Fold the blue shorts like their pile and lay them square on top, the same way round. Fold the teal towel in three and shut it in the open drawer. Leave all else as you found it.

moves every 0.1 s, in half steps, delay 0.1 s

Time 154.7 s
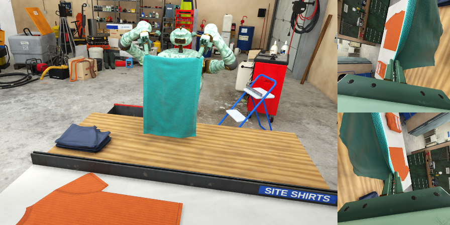C523 R469561615515562423491424436004e420560707 L541562605464562431509576564004e605580667

hold
hold
hold
hold
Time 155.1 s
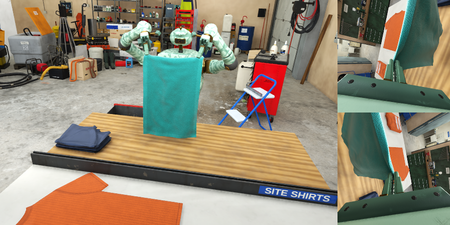C523 R469561615515562423491423436004e420560707 L541562605464562431509576564004e605580667

hold
hold
hold
hold
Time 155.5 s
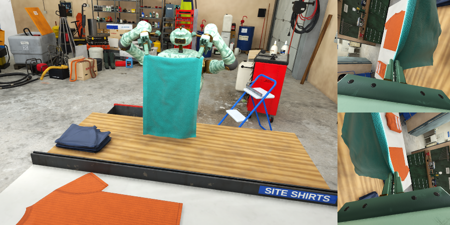C523 R469561615515562423491424436004e420560707 L541562605464562431509576564004e605580667

hold
hold
R500516498 L500516498
R499538496500500500500 L499536496500500500500
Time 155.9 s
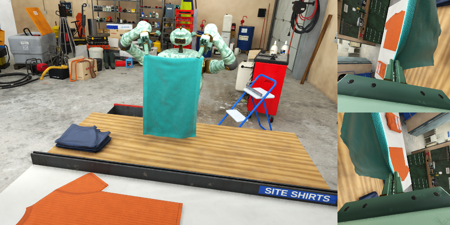C523 R469561615515562423491423436004e420560707 L541562605464562431509576564004e605580667

R499558494502500498500 L499558494502500500500
R497568496504500497500e482522499 L499568494504500499500
R500572500504500499500 L500572498504500499500
R501570506506500499500 L501570506504500499500
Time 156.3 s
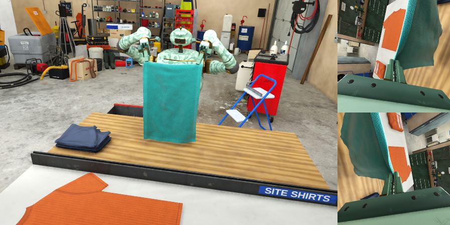C523 R469572614516563424491425435004e417565707 L541573604464563432509575565004e608587667

R503568522506500499500 L505566521506500499500
R505562536506500499500 L505560534508500499500
R504546538506500499500 L506546538508500499500e519526505
R503530532506500499500 L505532532e517520506
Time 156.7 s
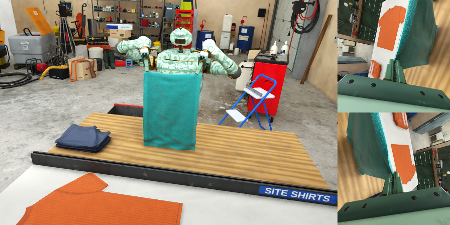C523 R470587617516566427490427432004e412569708 L541587607464566434509573568004e613595667

R503516518 L503516518
L501506506
hold
R500498502
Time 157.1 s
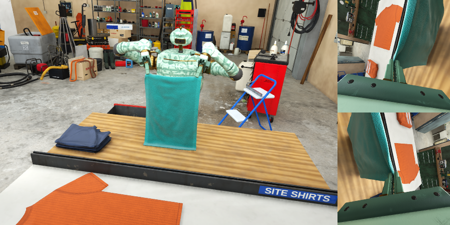C523 R470591621516568429490429430004e410570709 L542592611465568436509571570004e616597668

hold
hold
B498500500
B488500500
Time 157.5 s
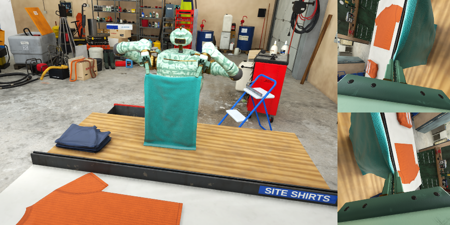C523 R470591621516568429490429430004e410570709 L542592611465568436510571570004e616597668

B472500500
L501494510500500500500 B458500500
B451499500
B453499500
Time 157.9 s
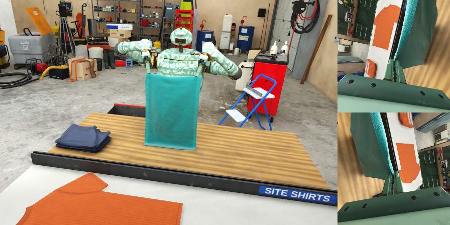C523 R471592630516568429490430430004e412570719 L543592620465568436510571570004e617597678

B463500499
B481500499
hold
hold
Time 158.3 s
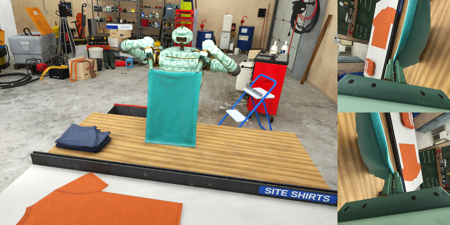C523 R473590648516568428490429431004e413570735 L545591638465568436510571570004e619597693

hold
hold
hold
hold
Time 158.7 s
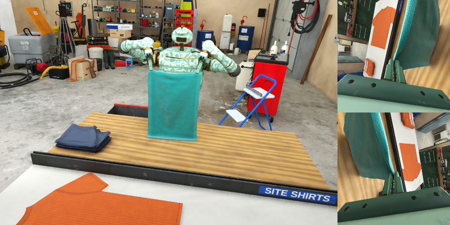C523 R473591646516568429490429430004e413570734 L545592636465568436510571570004e619597693

hold
hold
hold
hold
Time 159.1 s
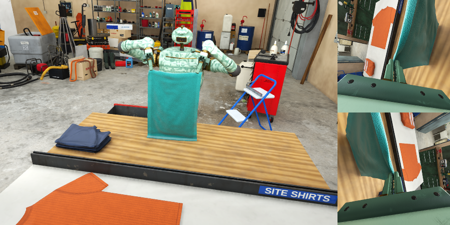C523 R473591646516568429490429430004e413570734 L545592636465568436510571570004e619597693

E500509
E500533
E500564
E500589
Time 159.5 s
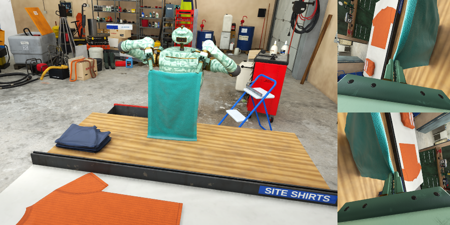C523 R473591646516568429490429430004e413570734 L545592636465568436510571570004e619597693

E500594
E500576
hold
hold
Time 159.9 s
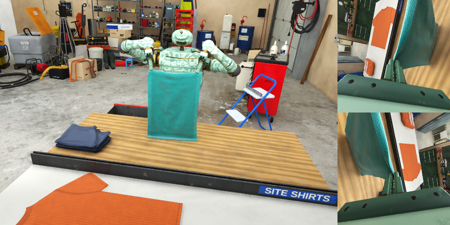C523 R473591647516568429490429430004e413570734 L545592636465568436510571570004e619597693

hold
hold
hold
hold
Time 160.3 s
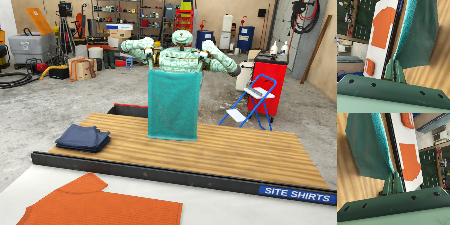C523 R473591647516568429490429430004e413570734 L545592636465568436510571570004e619597693

hold
R502512514502500500500 L502512514502500500500
R504524528504500499500 L504526528504500499500
R506538542506500499500 L506538542506500499500
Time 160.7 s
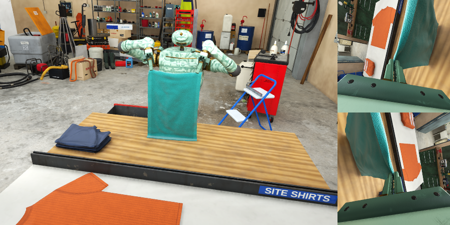C523 R473592647516568429490430430004e413571735 L545593637465569436510570570004e619598693

R508546551508500499500 L508548551508500499500
R509554557508500499500 L506554556508500499500
R506554556508500499500 L506554556508500499500
R508554555510500499500 L508554555510500499500
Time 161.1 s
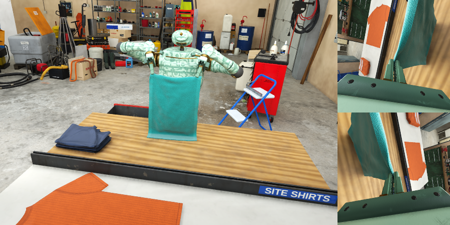C523 R475601657516571432489433427004e409573738 L546602647465571439510567573004e626601696

R508554555510500499500 L509554557510500499500
R509554557510500499500 L508554555510500499500
R509554557510498499500 L506554556510502497500
R508552555508498501500 L506554556510502497500
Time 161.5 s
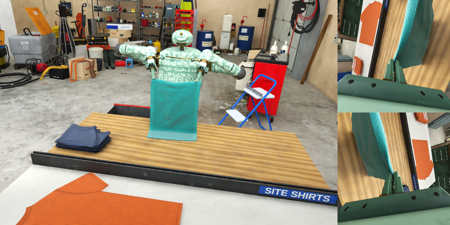C523 R476613669517575436488437423004e405576741 L548614658466575443510563577004e632604700

R508550551508500501500 L508550553508500499500
R506542544508500499500 L508542543508500499500
R505528532506500499500 L504528530506500499500
R502514516e499494504 L500514516
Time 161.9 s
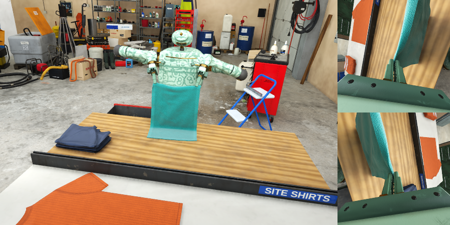C523 R478623678517578440489441420004e403579743 L549624668466578447511559580004e636607703

Re500494502
L502500502502500500500
hold
L500498500
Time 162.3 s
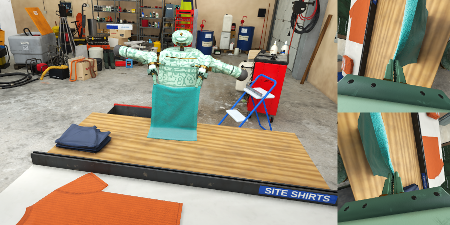C523 R478626681518579441489442419004e403579744 L550626671467579449511558581004e636608704

hold
hold
hold
hold
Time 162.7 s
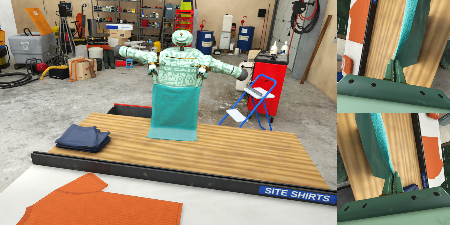C523 R478626681518579441489442419004e403579744 L550626671467579449511557581004e636608704

hold
hold
hold
hold
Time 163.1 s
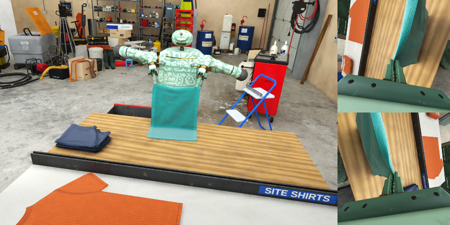C523 R478626681518579441489442419004e403579743 L550626671467579449511557581004e636608704

hold
hold
hold
hold
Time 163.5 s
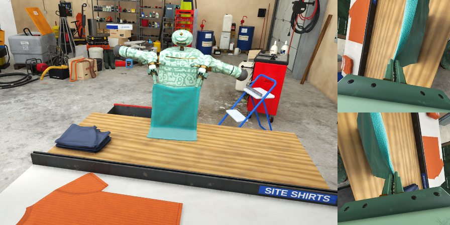C523 R478626681518579441489442419004e403579743 L550626671467579449511557581004e636608704

hold
hold
hold
hold
